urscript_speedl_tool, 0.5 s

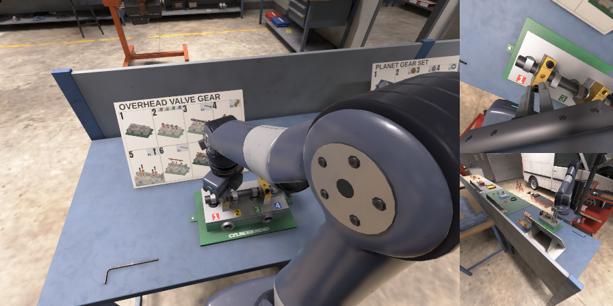R -13 526 346, 0 100 1, 57 -1 82, 12. Base. Head -11 46. Camera 666, 0 72 70, 100 0 0

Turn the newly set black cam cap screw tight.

speedl(in_tool([-0.001, 0.000, 0.001, 0.00, 0.01, 2.24]), a=5)
rq_move(255)
set_base([0.000, 0.000, 0.000])
set_head([0.00, 0.00])
